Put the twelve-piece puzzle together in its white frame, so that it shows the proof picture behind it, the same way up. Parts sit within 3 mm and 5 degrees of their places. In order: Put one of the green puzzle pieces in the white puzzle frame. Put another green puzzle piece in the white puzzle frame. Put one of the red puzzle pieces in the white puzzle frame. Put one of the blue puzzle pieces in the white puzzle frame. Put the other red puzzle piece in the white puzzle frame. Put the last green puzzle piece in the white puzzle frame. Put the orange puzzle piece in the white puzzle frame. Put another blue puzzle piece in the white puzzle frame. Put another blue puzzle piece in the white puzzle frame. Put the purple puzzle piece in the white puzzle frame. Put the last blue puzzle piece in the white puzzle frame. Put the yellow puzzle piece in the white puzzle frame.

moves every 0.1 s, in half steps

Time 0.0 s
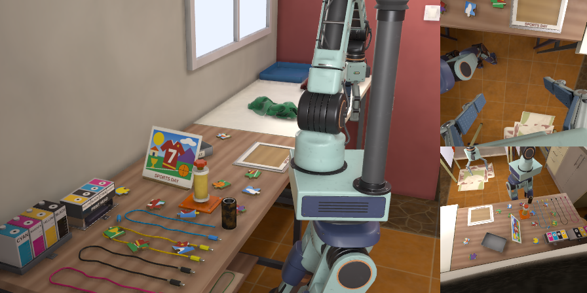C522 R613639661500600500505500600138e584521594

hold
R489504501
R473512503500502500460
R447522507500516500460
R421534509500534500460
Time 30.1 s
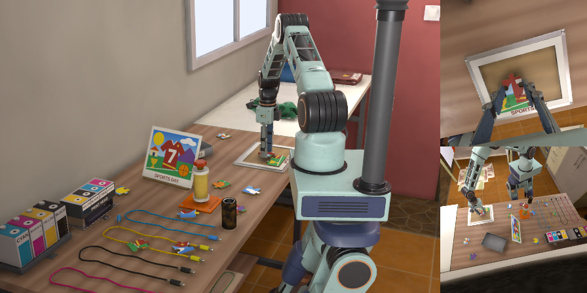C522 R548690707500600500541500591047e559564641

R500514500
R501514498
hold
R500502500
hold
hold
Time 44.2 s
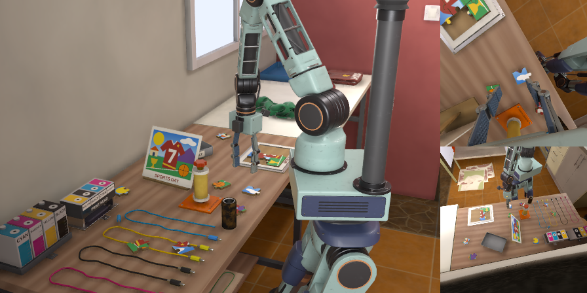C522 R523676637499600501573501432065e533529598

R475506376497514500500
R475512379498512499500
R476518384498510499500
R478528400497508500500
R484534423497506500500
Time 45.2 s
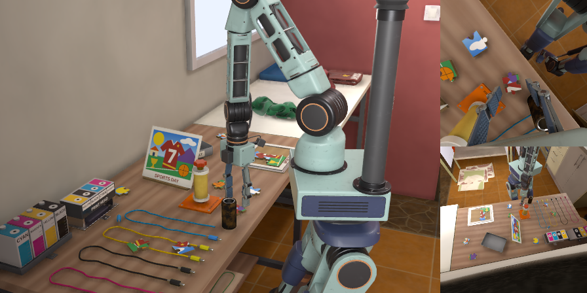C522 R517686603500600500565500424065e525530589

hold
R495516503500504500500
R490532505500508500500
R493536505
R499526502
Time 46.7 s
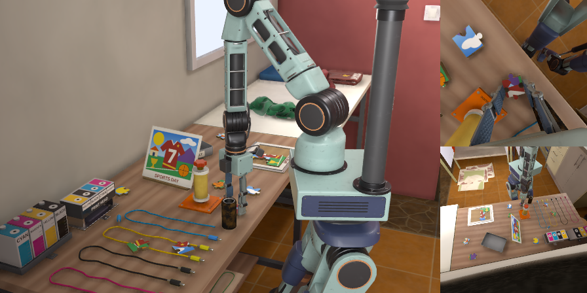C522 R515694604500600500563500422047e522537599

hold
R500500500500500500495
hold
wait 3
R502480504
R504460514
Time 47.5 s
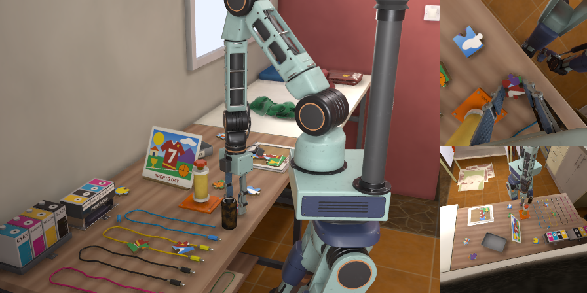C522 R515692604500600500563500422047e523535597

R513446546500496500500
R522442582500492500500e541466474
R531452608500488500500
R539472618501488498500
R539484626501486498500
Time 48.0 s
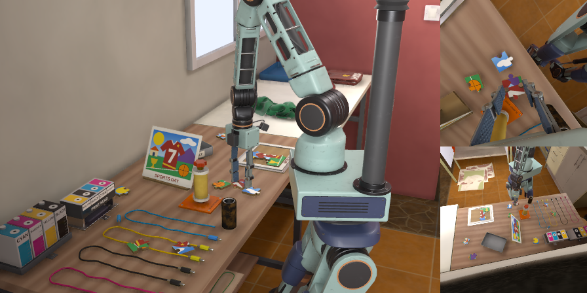C522 R522680626499600499568500427047e532529595

R541492627501484498500
R542496626503484500500
R539498623502484501500
R539500623502484501500
R539502620501484498500
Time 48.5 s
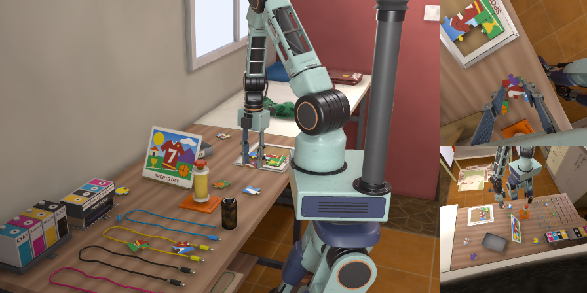C522 R532679660499600499579500438047e538536612

R541504625503482500500
R542504626503482500500
R542506623502484501500
R543506621503486500500
R545508623503486500500
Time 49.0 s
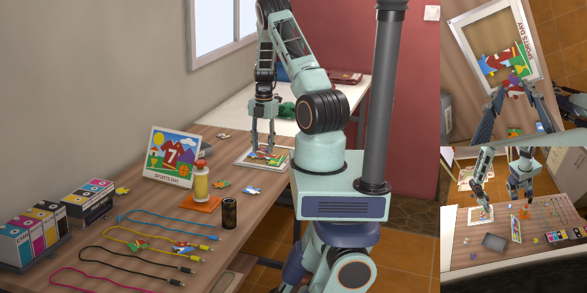C522 R542680690500600499587500450047e544551629

R543512619503488500500
R536524602503490500500
R529534580503492500500
R518536550
R506530521503498503500
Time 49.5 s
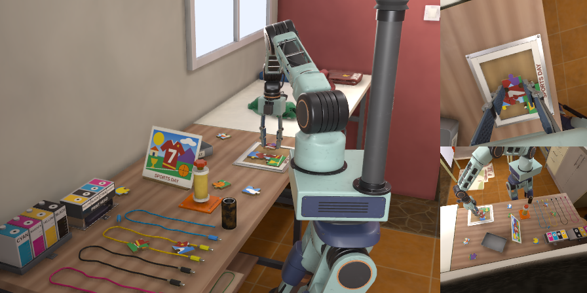C522 R553687717500600498591499458047e551571643

R498516506
R499506502
hold
hold
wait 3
R500504500
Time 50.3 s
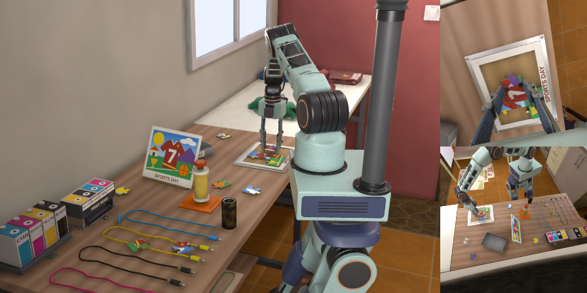C522 R553689718499600500591501459047e552573644

R500508500
R500510500
R500510500
R500514500
R500516500
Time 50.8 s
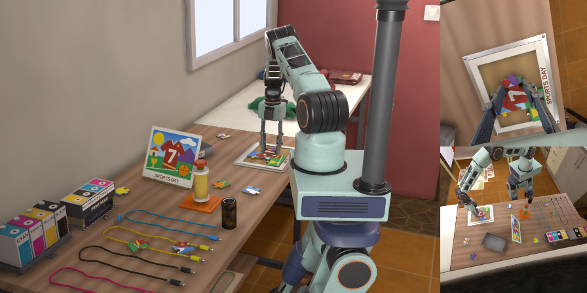C522 R553692718499600500591501459047e552575644

hold
hold
hold
R500500500498500499518
hold
hold
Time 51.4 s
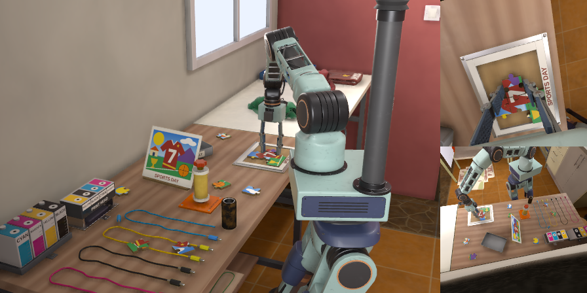C522 R553693718500600499591500459056e552576645

R500500500
hold
hold
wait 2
R498480496
R492458488
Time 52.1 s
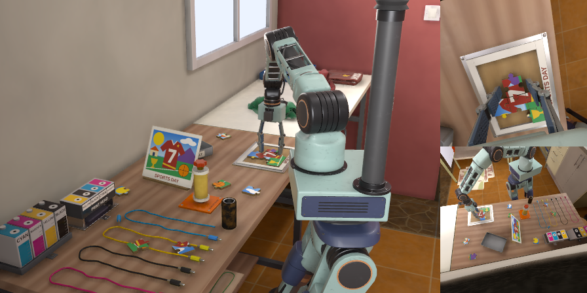C522 R553692718500600499591500459065e552575644

R479434466503504500500
R464422443500506500500
R449418424500506500500
R441428415498508499500
R436438408498508499500
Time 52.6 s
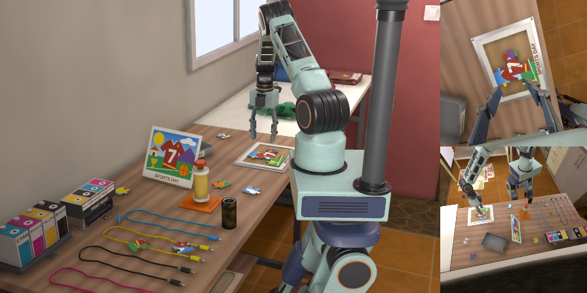C522 R542672702500600501589501454065e545552630

R433444406497510500500
R432450405497510500500
R429454402497510500500e480442425
R429460402497510500500e484450426
R427462403497510500500e484456426
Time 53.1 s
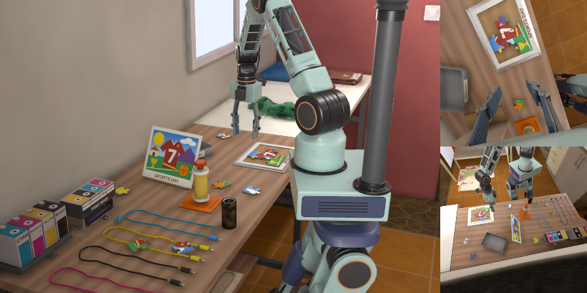C522 R524659676499600501584501446065e538534609

R426466399498512499500e484460426
R427470401498512499500e489466430
R424474398497512500500
R424478398497512500500
R426482399497510500500
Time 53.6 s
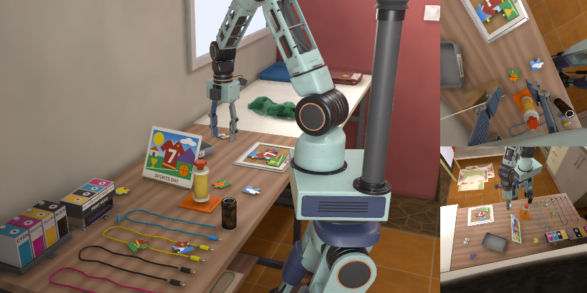C522 R504651649500600501578500437065e535525589

R425484397497510500500
R425488397499512502500
R425492394500512500500
R428496396498512499500
R428502396497512500500
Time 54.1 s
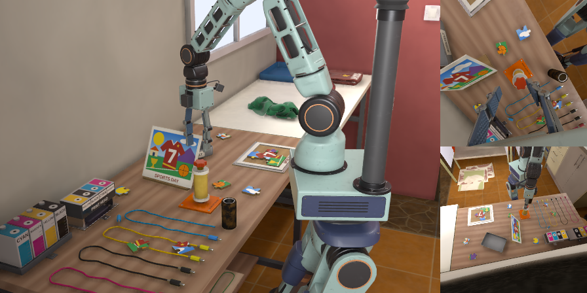C522 R484648620500600500571500429065e533522575

R428506396499512502500
R428510393499512502500
R429516392499510502500
R431524396499510502500
R435530397499510502500
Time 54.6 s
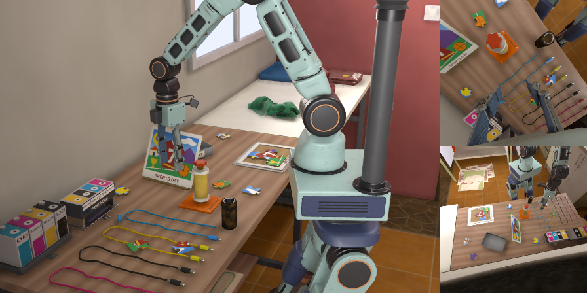C522 R467651594500600500564500423065e525524564

R438538397499510502500
R441548400499510502500
R444558402500508500500e446540464
R452572409499508502500e443548465
R460584418499508502500e443554462
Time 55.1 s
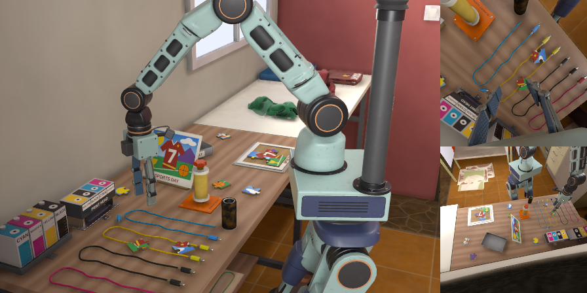C522 R450666565500600500556500417065e511535553

R471586438499506502500
R481580460499504502500
R491562479
R498540493500502503500
R500518500
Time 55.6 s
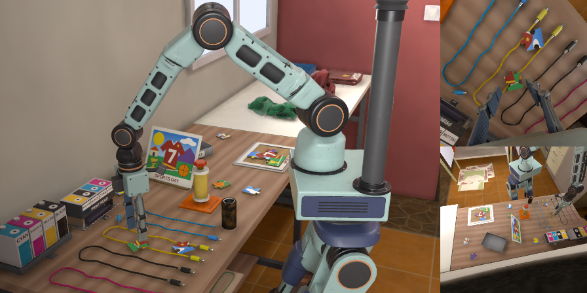C522 R446685554500600500552500415065e500547547

hold
hold
hold
R500518500
R500534497500498500500
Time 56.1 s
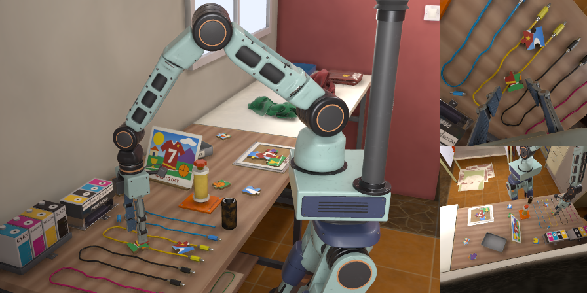C522 R446687554499600500552500415065e499548547

R500536497
R500526500500500500495
R500518500
R500512500
hold
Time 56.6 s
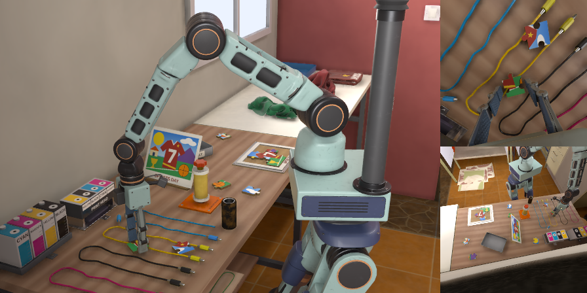C522 R446693554500600500553500415060e496552547

hold
R500500500500500500483
hold
hold
hold
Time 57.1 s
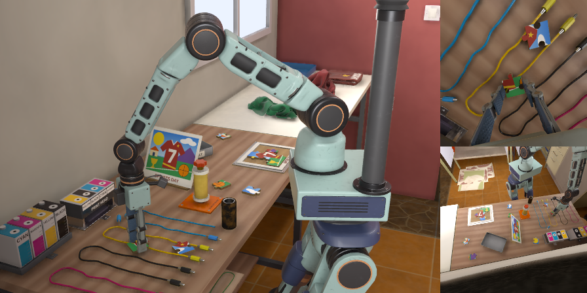C522 R446694554500600500553500415047e496552547

hold
R500500500500500500495
hold
hold
R502480501
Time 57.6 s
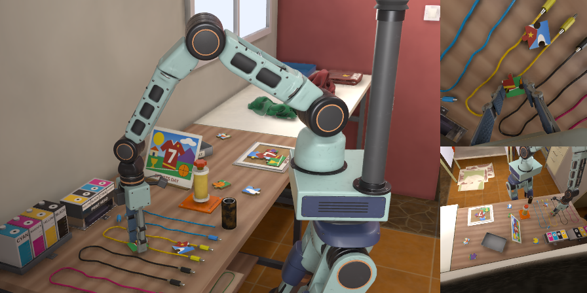C522 R446694554500600500553500415047e496552547

R502456504500496500500
R506424518500488500500
R511406533500482500500
R521398552498478499500
R532402567500474497500
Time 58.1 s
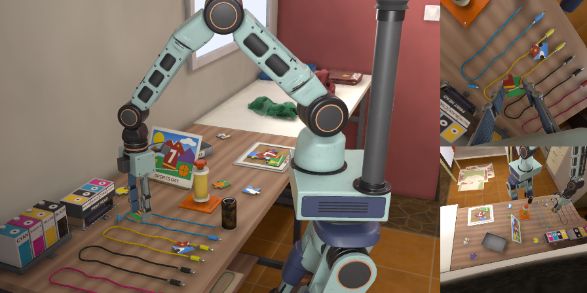C522 R449671563499600499565500424047e507539552

R540416579500472497500
R546428587501470498500e559452554
R553440595501468498500
R556450601500466500500
R559460600500466500500
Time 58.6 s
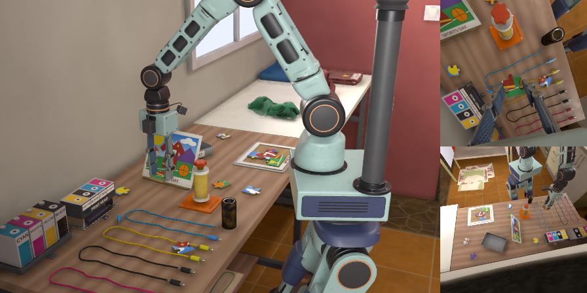C522 R461655585499600499582500443047e523526565

R562468603501464498500
R564478600501464498500
R567484603501462498500
R569490601501460498500
R572494604501460498500
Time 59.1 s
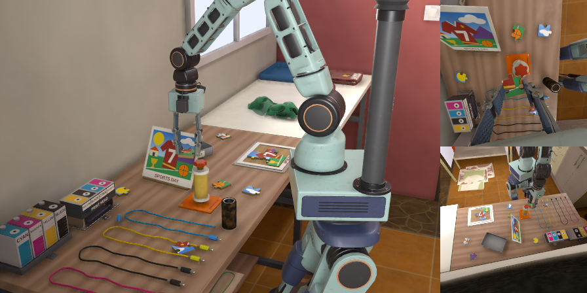C522 R481649615499600499598501479047e534522576

R570498600501460498500
R573502602501458498500
R573506599500458500500
R573510599500460500500
R575514596503460500500
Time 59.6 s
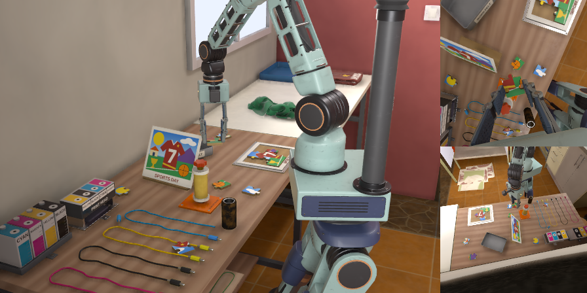C522 R500650642499600498599501516047e539523588

R577518595503460500500
R577520595501460498500
R575524594501460498500
R577526592503460500500
R578528590502462501500
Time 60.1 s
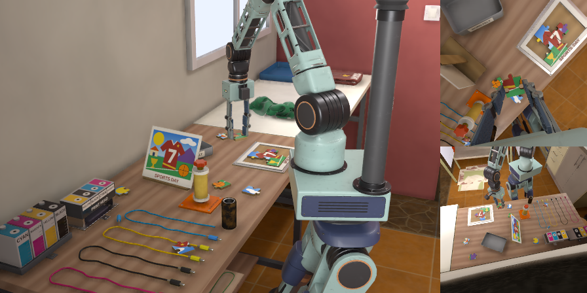C522 R519655666500600499588501548047e544529604

R578532590502462501500
R579536589501464498500
R577538585503466500500
R579540586503466500500
R580544585502468501500e549556566
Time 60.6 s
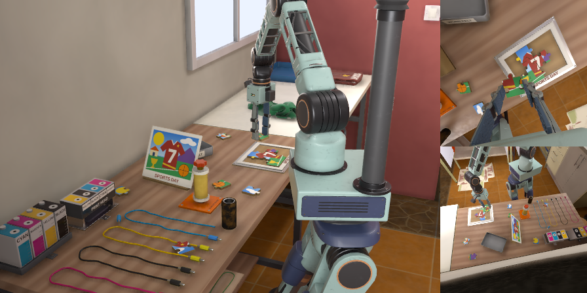C522 R542666692500600499564501577047e553541623

R579550583502470501500e552562566
R575556578503472500500e549566560
R572562572503474500500e544572556
R561564558503478500500
R546560542503482500500
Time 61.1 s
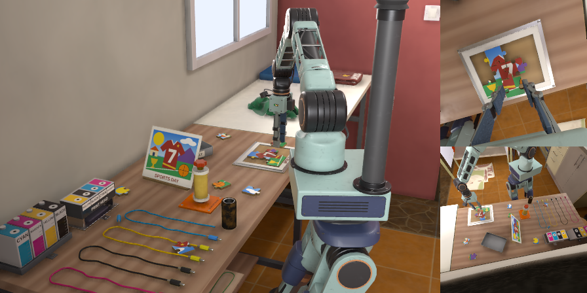C522 R561682711499600499545502590047e566560639

R528550526
R511536512501496498500
R502518504
hold
R500500500
hold
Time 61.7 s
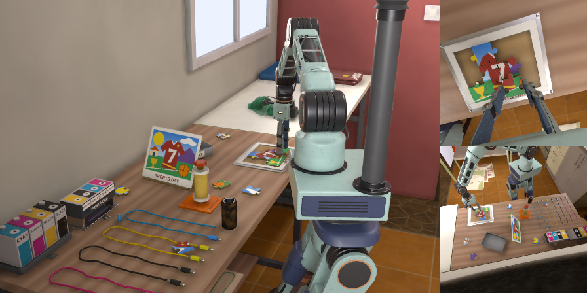C522 R564689713500600499542501591047e568567643

hold
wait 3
R500504500
R500508500
R500512500
R500510500
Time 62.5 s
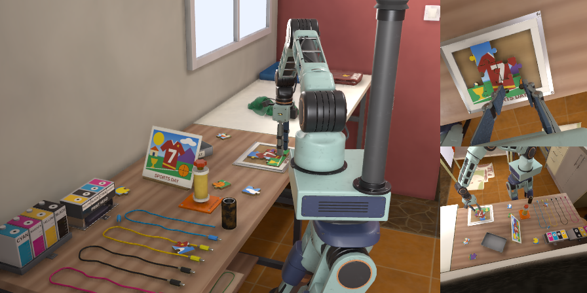C522 R564691713500600499542501591047e568568644

R501508498
hold
R500504500
hold
hold
R498500499
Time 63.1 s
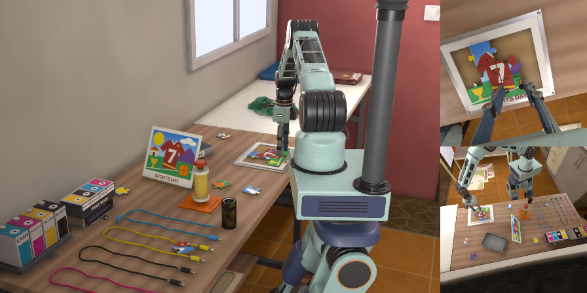C522 R564692713500600499542501591047e568569644

R500500497500498500518
hold
hold
hold
hold
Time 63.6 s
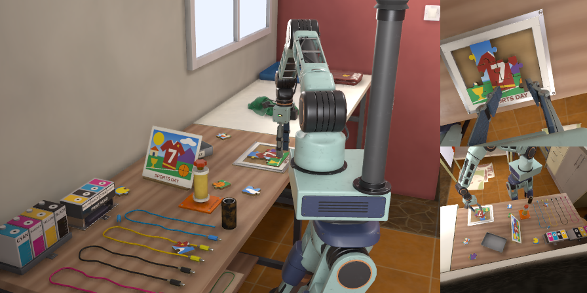C522 R564692713500600499541501591065e568569644

hold
R497480497500502500500
R491462489500508500500
R471452467500524500500
R449458443500542500500
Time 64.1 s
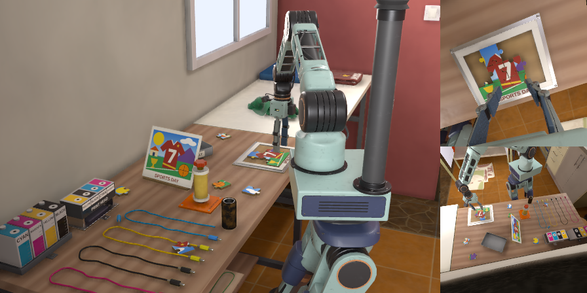C522 R560684708500600500552501585065e566562641

R435470428500556500500
R431484420500566500500
R433496421498568499500
R433500424497570500500
R432502426497574500500
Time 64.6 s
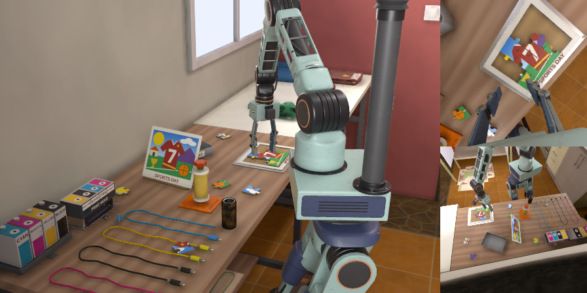C522 R541681687499600500592501539065e550548629

R435502428500572500500
R433502424500574500500
R435500428498574499500
R431500427497574500500
R429500429499570502500
